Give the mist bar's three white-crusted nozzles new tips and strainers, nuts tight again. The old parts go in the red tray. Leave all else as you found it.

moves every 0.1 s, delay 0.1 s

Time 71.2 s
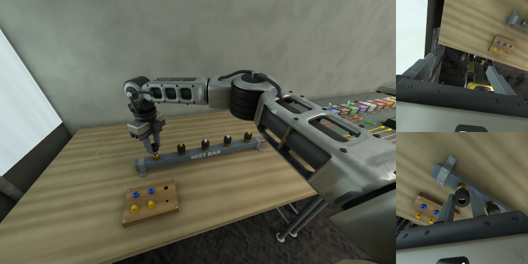C534 R460578342500600500547500588030e529520319 L401508282500600500594500534110e395476214 E480534

R500506500
R500506500
R500506500
R500506500
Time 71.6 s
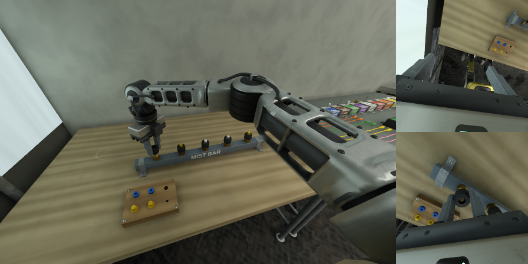C534 R460581342500600500547500588030e529521319 L401508282500600500594500534110e395476214 E480534

R500505500
hold
hold
R500502500500523500500
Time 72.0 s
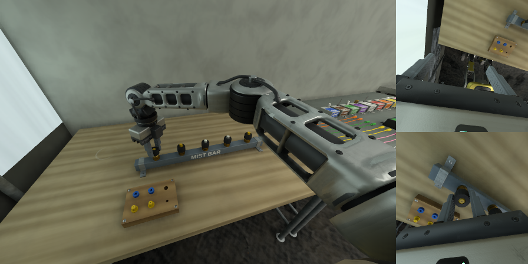C534 R460582342500600500547500588030e528522320 L401508282500600500594500534110e395476214 E480534

R500502500500546500500
R500502500500557500500
R500502500500558500500e499494499
R500502500500558500500
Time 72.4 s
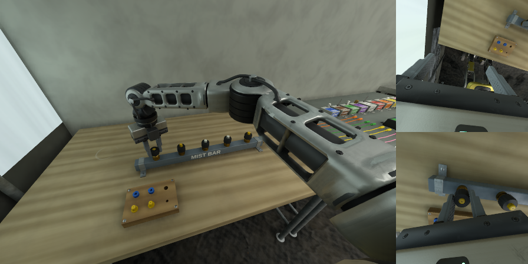C534 R460582342500600500590500543030e528520319 L401508282500600500594500534110e395476214 E480534

R500502500500558500500
R500502500500557500500
R500502500500557500500
R500502500500558500500
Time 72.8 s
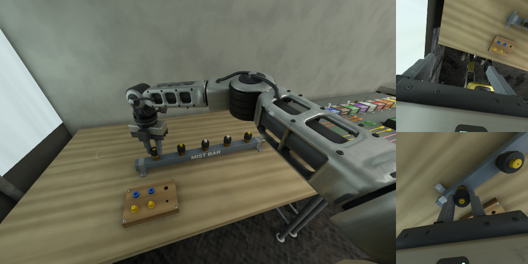C534 R460582342500600500593500462030e528519319 L401509282500600500594500534110e394476214 E480534

R500502500500558500500
R500502500500558500500
R499502500500558500500
R499502500500558500500e498494498
